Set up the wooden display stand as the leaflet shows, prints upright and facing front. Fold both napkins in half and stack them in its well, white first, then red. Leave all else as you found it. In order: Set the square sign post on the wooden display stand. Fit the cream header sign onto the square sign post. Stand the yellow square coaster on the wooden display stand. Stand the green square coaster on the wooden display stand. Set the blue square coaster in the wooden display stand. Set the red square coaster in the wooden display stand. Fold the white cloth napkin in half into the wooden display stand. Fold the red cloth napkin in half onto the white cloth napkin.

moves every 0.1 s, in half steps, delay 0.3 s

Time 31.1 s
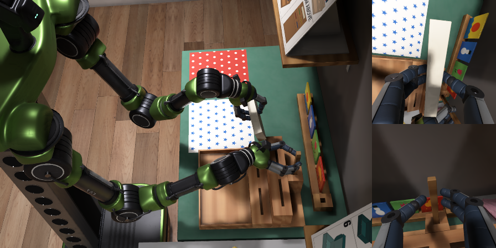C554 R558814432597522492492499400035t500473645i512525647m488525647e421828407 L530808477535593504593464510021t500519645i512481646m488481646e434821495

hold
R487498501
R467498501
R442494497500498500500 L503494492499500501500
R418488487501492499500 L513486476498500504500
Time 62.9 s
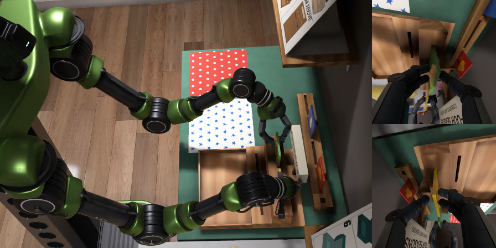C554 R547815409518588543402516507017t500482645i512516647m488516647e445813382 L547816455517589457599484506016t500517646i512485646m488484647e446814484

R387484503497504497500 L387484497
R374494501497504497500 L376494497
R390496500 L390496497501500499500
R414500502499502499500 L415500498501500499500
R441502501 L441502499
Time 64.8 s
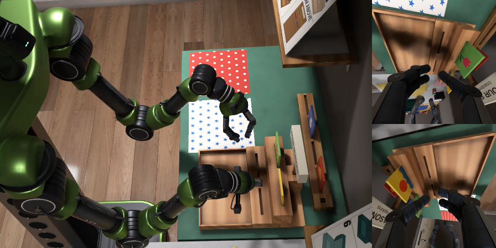C554 R517808409521589541402519510017t500482645i512516647m488516647e428824383 L518809455520589458598481507016t500517646i512485646m488484647e430824484

B533537497
B536541497
B534539497
B528531497
B518520498
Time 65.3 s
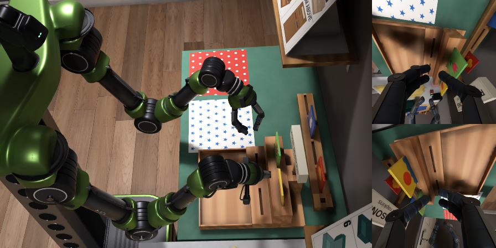C554 R529809421521589541402519511017t500482645i512516647m488516647e442824397 L530809466520589458598481506016t500517646i512485646m488484647e444824499

hold
hold
hold
hold
hold
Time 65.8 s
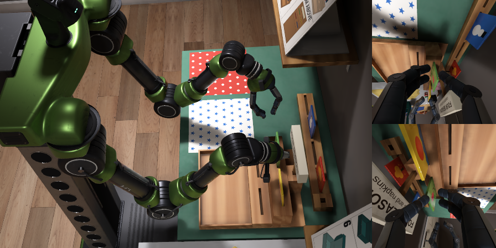C554 R540809432522589541402519511017t500482645i512516647m488516647e450824406 L541809477519589458598481505016t500517646i512485646m488484647e453824507

hold
hold
hold
hold
hold
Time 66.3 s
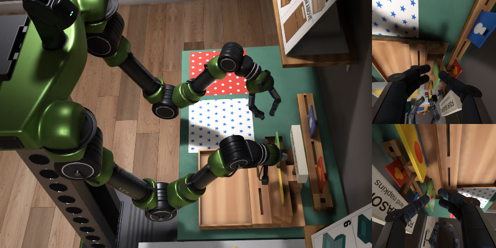C554 R539809431522589541402519511017t500482645i512516647m488516647e450824406 L541809477519589458598481505016t500517646i512485646m488484647e453824507

hold
hold
hold
R498484513t500495501i500505500m500505500 L487498510500498500500
R501466530500500503500t500493501i500507500m500507500 L475498521500494500500
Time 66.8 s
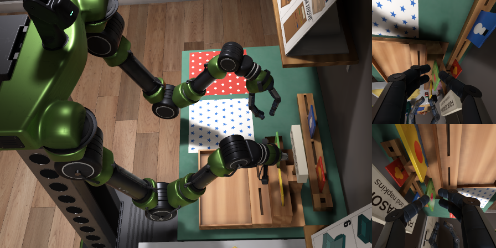C554 R539808431522589541402519511017t500482645i512516647m488516647e450824406 L540809476519589458598481505016t500517646i512485646m488484647e453824507

R507440554498500504500t500494500 L458498540500490500500
R517422575496500507500 L449500551500488500500
R530416593496500507500 L449500551500488500500
R547422602494500508500 L458500543500490500500
R566438603496502507500 L471500528
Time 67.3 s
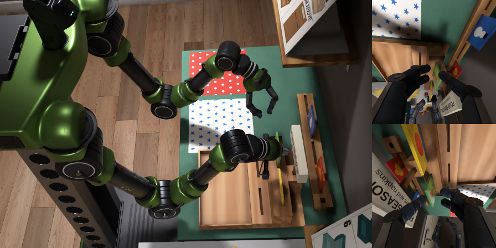C554 R540803436520589541402517511029t500476646i512522647m488522647e457820409 L536808480521589459598481509016t500517646i512485646m488484647e449826509

R581458602496502507500
R593482597494502506500
R598502594493500501500
R600528587493500498500
R596546580493500496500
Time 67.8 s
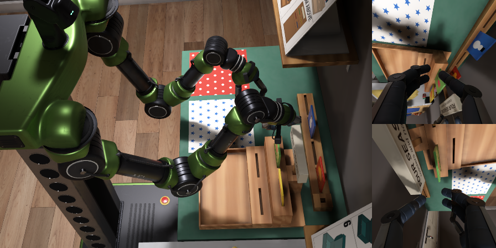C554 R552790456515592537401512511030t500476645i512523647m488523647e473805423 L530809487523589460597481514016t500517646i512485646m488484647e444828511

R586566570494502494500
R576576560496502493500
R560582548497500491500
R547582538496500490500
R535582530497500489500
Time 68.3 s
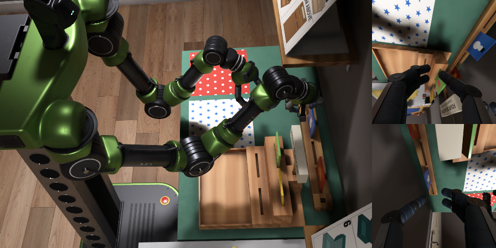C554 R572797473515593532401512511030t500476645i512523647m488523647e479795431 L530809487523589460597481514016t500517646i512485646m488484647e444828511

R526584527497502489500
R518582524497500489500
R512578519499500490500
R508564514499500490500
R504550510
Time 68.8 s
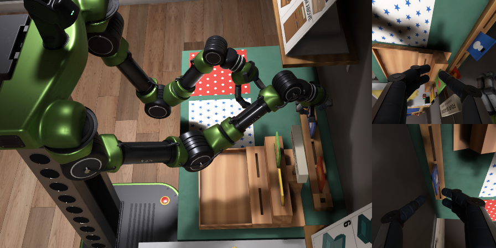C554 R581814481521593530402518511030t500476645i512523647m488523647e478796433 L530809487523589460597481514016t500517646i512485646m488484647e444828511

R501536507500500494500
R501522504
R500514503500500497500
R499508501
hold
